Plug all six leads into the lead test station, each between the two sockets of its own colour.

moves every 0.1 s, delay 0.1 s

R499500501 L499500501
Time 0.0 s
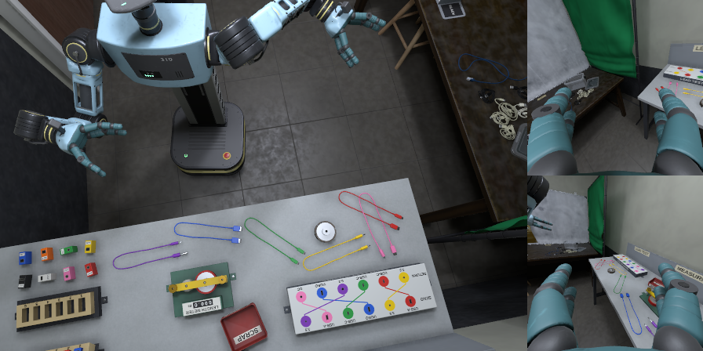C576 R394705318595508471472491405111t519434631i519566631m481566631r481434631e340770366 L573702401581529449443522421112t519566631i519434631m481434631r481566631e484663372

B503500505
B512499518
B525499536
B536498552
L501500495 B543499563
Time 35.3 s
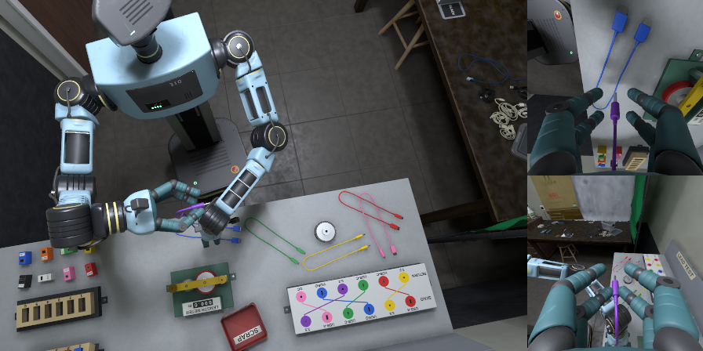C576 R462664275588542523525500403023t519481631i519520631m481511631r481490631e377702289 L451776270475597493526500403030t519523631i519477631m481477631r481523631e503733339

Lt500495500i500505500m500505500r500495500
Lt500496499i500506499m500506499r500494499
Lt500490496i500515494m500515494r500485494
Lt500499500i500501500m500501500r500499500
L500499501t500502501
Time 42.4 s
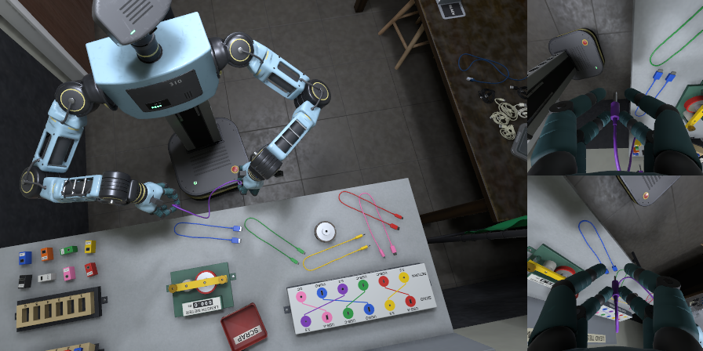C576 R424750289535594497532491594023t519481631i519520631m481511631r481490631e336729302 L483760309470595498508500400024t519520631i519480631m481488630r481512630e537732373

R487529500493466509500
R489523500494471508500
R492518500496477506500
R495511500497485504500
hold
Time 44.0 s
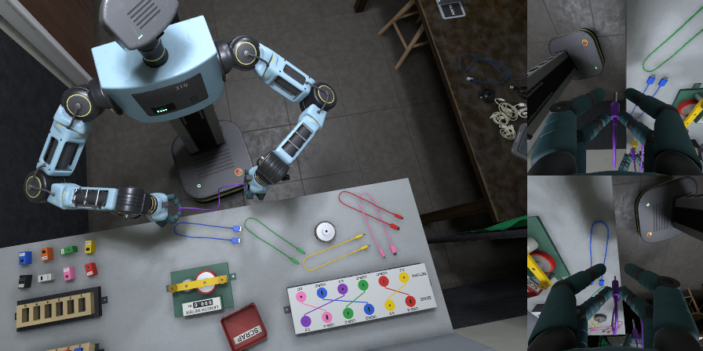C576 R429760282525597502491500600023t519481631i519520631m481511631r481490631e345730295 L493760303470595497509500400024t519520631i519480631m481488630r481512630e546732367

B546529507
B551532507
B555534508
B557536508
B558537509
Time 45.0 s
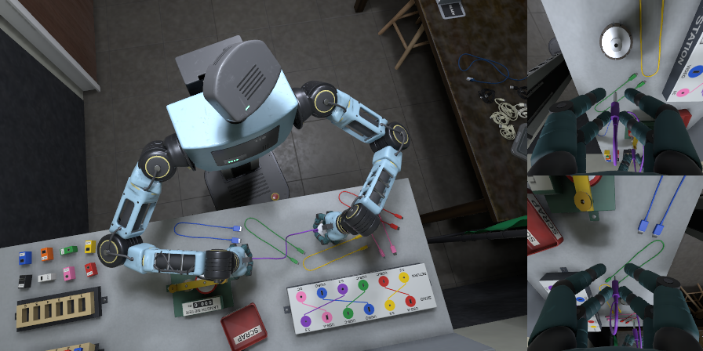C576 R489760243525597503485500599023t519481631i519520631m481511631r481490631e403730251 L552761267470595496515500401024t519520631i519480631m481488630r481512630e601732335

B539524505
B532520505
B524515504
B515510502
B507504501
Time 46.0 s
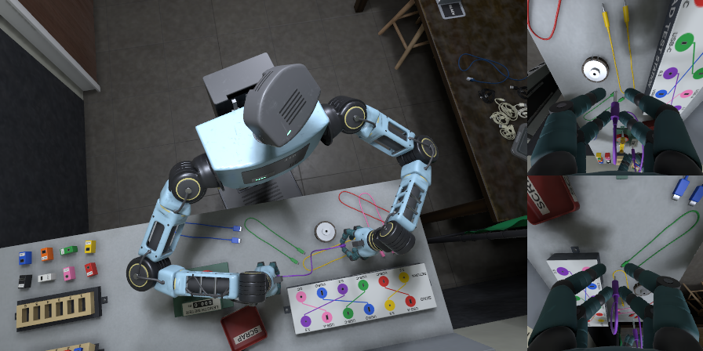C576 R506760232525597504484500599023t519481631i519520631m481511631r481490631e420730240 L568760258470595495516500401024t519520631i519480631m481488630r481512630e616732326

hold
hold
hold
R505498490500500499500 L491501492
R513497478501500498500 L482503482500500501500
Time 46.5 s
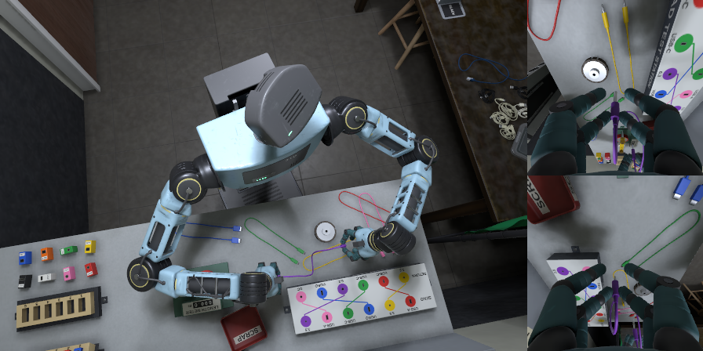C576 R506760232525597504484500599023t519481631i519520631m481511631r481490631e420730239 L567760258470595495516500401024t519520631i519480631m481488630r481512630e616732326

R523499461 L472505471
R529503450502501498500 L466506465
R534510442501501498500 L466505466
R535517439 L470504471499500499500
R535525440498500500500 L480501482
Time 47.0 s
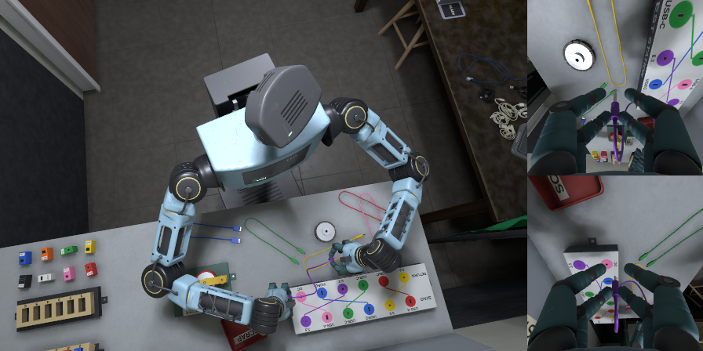C576 R517762213527596507484498599023t519481631i519520631m481511631r481490631e434731235 L556763245469595496516501401024t519520631i519480631m481488630r481512630e608734312

R533531444
R528535454496500501500 L496499498
R522535465496500501500
R514533477
R508527485497500501500
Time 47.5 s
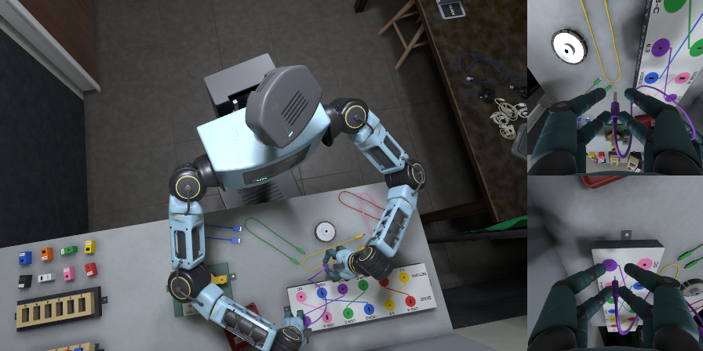C576 R528776195525597505483499599023t519481631i519520631m481511631r481490631e450731233 L553763243470595495516500401024t519520631i519480631m481488630r481512630e606734309

R504518493
hold
hold
L500500501
hold
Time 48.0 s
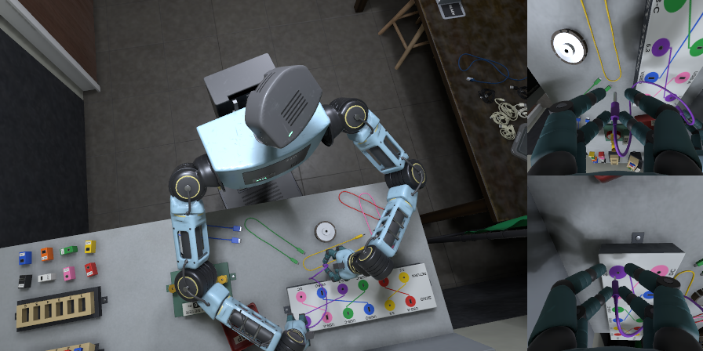C576 R529780193525597503483501599023t519481631i519520631m481511631r481490631e452732234 L553763243470595495516500401024t519520631i519480631m481488630r481512630e606734309

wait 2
R500503502501500499500
R501506503502500498500
R502508504503500497500
R502508504504500497500
R501506504
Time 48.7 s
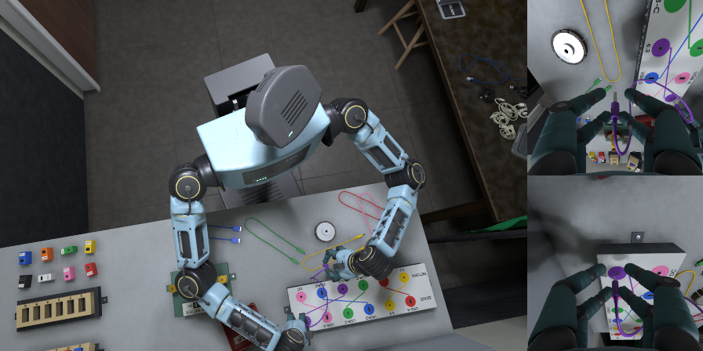C576 R530782193527596505483499599023t519481631i519520631m481511631r481490631e452733234 L553763243470595495516500401024t519520631i519480631m481488630r481512630e606734309

hold
R500501502
hold
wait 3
R499501502
R499502502
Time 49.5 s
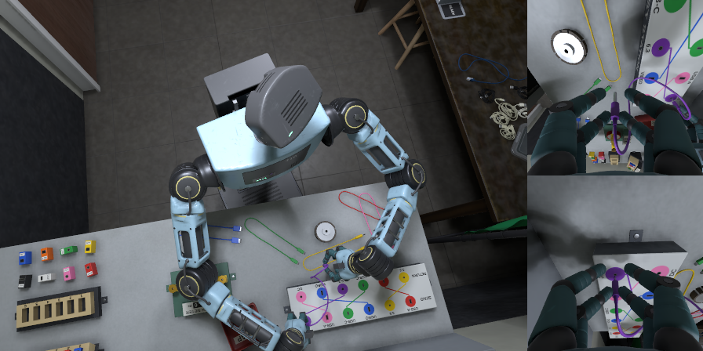C576 R530783194528596508483497599023t519481631i519520631m481511631r481490631e452734235 L553763243470595495516500401024t519520631i519480631m481488630r481512630e606734309

R499503501
R499503501
R500504501
R500505501
R500506501
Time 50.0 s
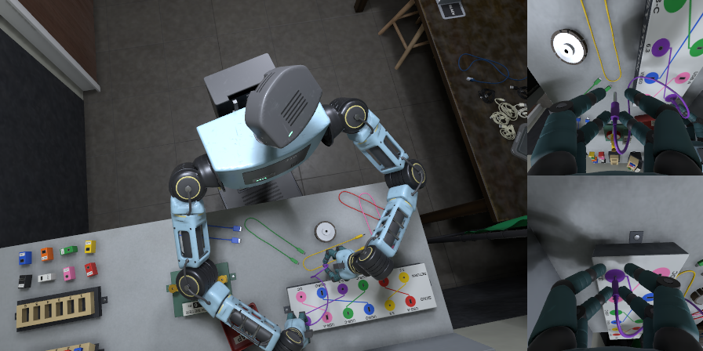C576 R530785194528596508483497599023t519481631i519520631m481511631r481490631e452734235 L553763243470595495516500401024t519520631i519480631m481488630r481512630e606734309

R500506501
R499507501
R499507501
R499506501
R499504501500500500500
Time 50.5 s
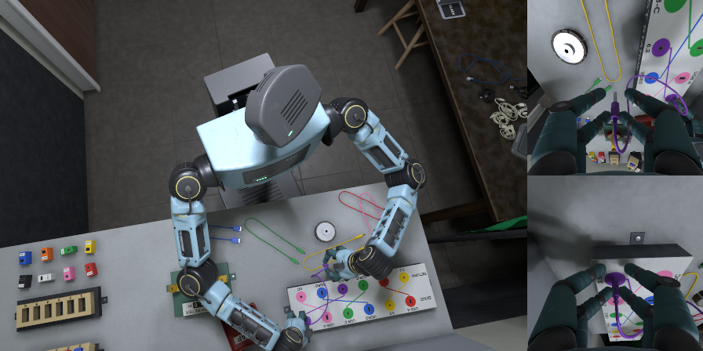C576 R530787194528596507483497599023t519481631i519520631m481512631r481490630e452735235 L553763243470595495516500401024t519520631i519480631m481488630r481512630e606734309

hold
hold
R500501501t500504500i500496500m500504500r500493501
R500499501m500505500r500492502
Rt500503500m500505500r500491502
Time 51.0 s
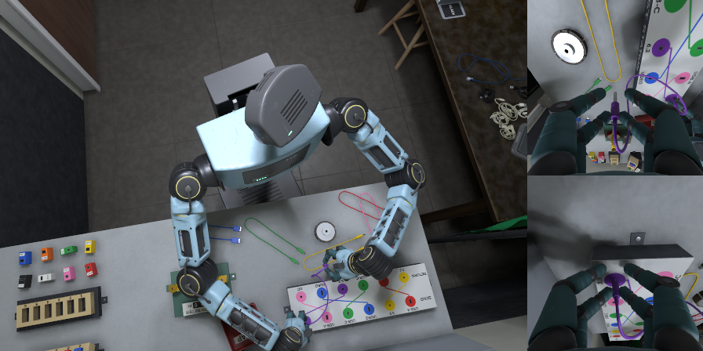C576 R530787194529596508483497599018t519483631i519517631m481514631r481487631e452735235 L553763243470595495516500401024t519520631i519480631m481488630r481512630e606734309

Rr500495501
R499498501500500500500m500501500r500499500
R499498501m500499500
R500495502499500501500m500499500r500502500
R501492502498501502500
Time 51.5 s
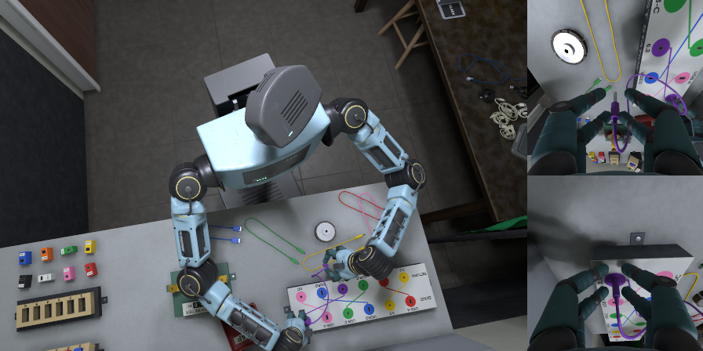C576 R530787194528596508483497599015t519484631i519516631m481516631r481483631e452735235 L553763243470595495516500401024t519520631i519480631m481488630r481512630e606734309

R501490503
R501489503498501502500
R500492502498500502500
R500495502
hold
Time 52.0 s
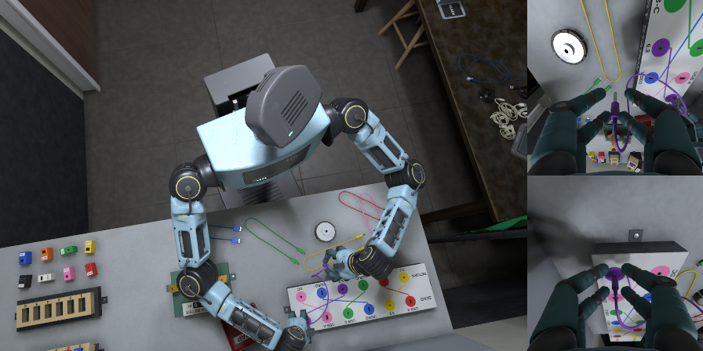C576 R531784195525597505484499599015t519484631i519516631m481516631r481484632e453734235 L553763243470595495516500401024t519520631i519480631m481488630r481512630e606734309

hold
hold
Rt500496500i500504500m500490499r500509499
hold
hold
Rr500505499
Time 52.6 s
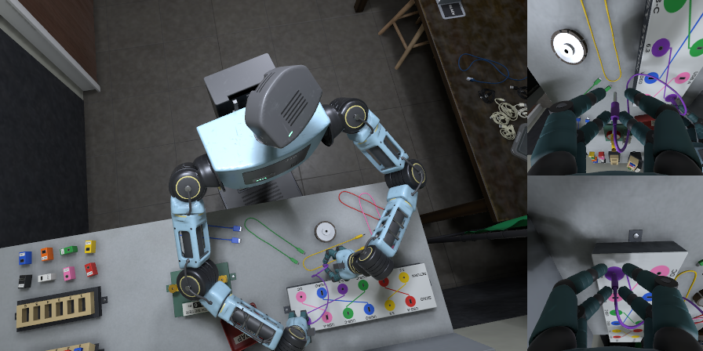C576 R531783195525597505484499599021t519481631i519519631m481510631r481490631e453734235 L553763243470595495516500401024t519520631i519480631m481488630r481512630e606734309

Rm500493498r500507497
Rm500491497r500510496
Rm500489495r500513494
Rm500487494r500515493
Rm500485493r500517492
Rm500484492r500518491
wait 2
R500500500
R500501500
R500503500
R500505501
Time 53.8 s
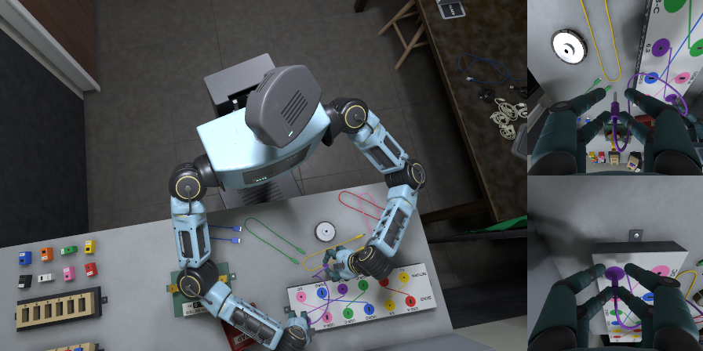C576 R531784195525597505484499599023t519480631i519520631m481508631r481492631e453734235 L553763243470595495516500401024t519520631i519480631m481488630r481512630e606734309

R500507501m500497499r500503499
R500509501m500496498r500504498
R499510501m500494497r500506497
R499511501m500491496r500508497
Rm500489496r500510496
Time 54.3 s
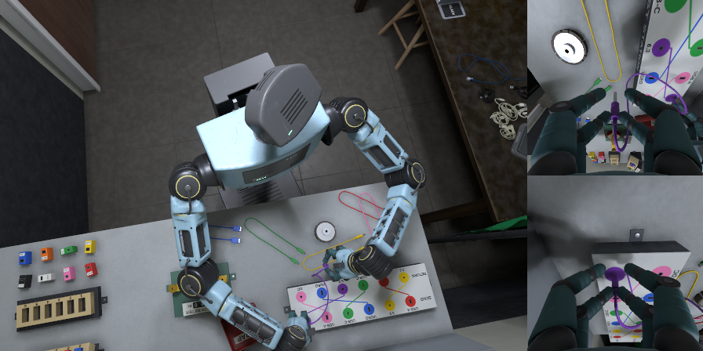C576 R531785195526597504484500599023t519480631i519520631m481509630r481491630e453734235 L553763243470595495516500401024t519520631i519480631m481488630r481512630e606734309

R499507501m500487496r500512496
hold
hold
hold
R499502501t500498500i500502500m500514500r500486500 L507495492501500500500
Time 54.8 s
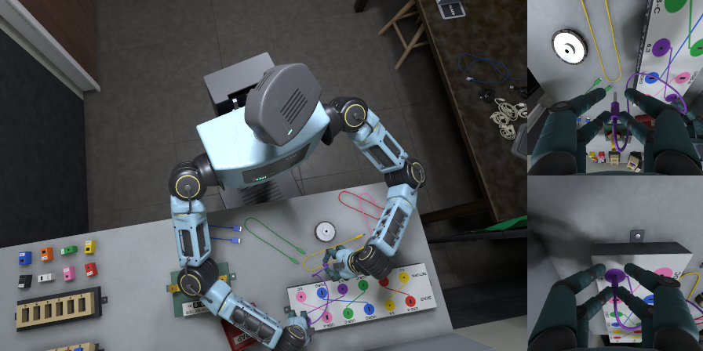C576 R531785195526596504484500599023t519480631i519520631m481508631r481491631e453735235 L553763243470595495516500401024t519520631i519480631m481488630r481512630e606734309

R499498501t500497500i500503500m500519500r500482500 L515492483
R498496500m500521500r500480500 L525492471
R498491500m500511500r500489500 L532497463501500499500
R494483501m500501500r500499500 L537509460
R490473501r500503500 L537520461
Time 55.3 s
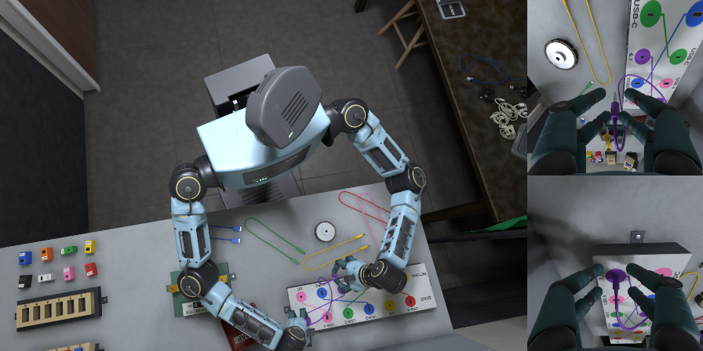C576 R530784194525597505484500599029t519477631i519523631m481526631r481473631e453734235 L563762232470595497516502401024t519520631i519480631m481488630r481512630e604730303

R482459499m500497500 L531529468500499499500
R476448499500501500500 L523532477
R483442509499507501500m500499500e482480492 L514530486499499498500
R496443523497515502500 L508526493
R517460544496523502500 L504517497
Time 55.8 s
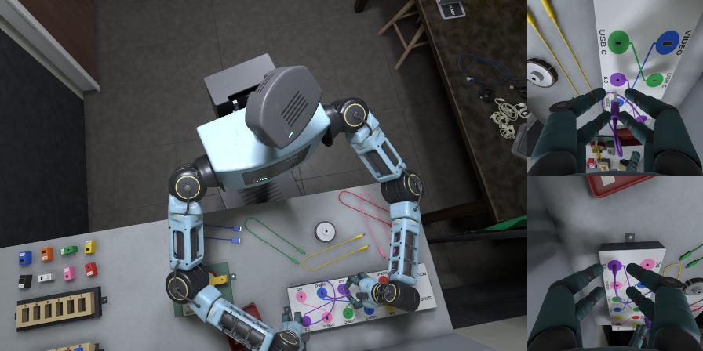C576 R524765196525597501490501600029t519477631i519523631m481523631r481476631e445728232 L572773222471596498517502401024t519520631i519480631m481488630r481512630e600730299

R532482561495529502500
R538503574497532500500
R535516580499532498500 L500501501
R524523581501529496500
R514526577503526496500
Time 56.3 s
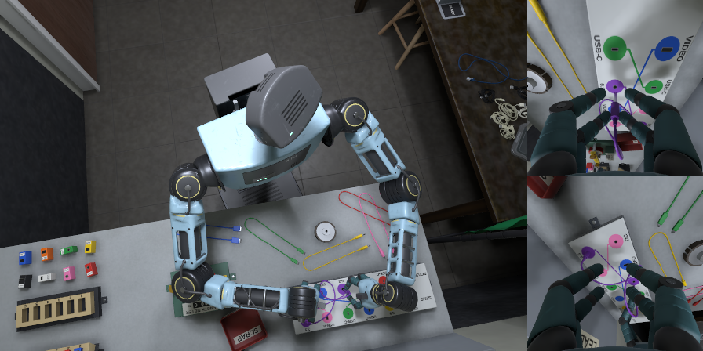C576 R537764222522597487530506595029t519477631i519523631m481523631r481477631e451733234 L572776222471596497517502401024t519520631i519480631m481488630r481512630e600730299

R504523566504522496500
R499519552505518497500
R497512533
R498506518
R498502507501502500500
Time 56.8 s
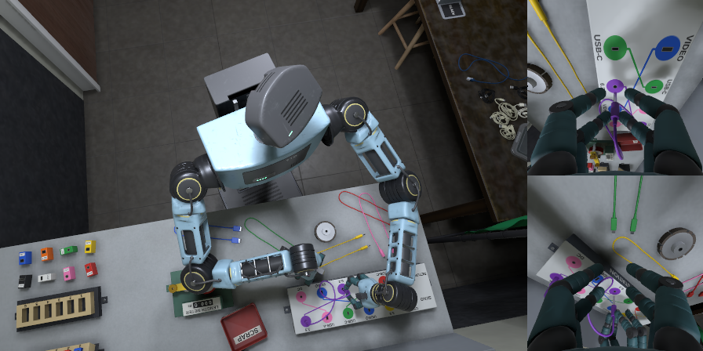C576 R538771241523596486551500586029t519477631i519523631m481523631r481477631e453741238 L572776222472596497517502401024t519520631i519480631m481488630r481512630e600730299

hold
R499500501
hold
L500500501
L500503502499499501500
L501506502
L501508503498500502500
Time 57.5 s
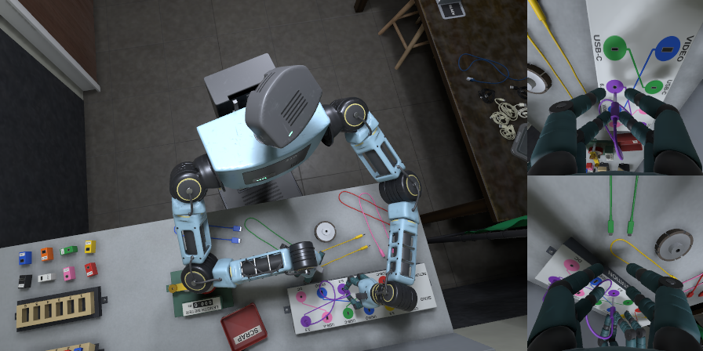C576 R537771241522597487552500586029t519477631i519523631m481523631r481477631e453741239 L572777222471596496517501402024t519520631i519480631m481488630r481512630e600731300

L501508503498500501500
L501507502498500501500
L500505502
L499505501
L499504501
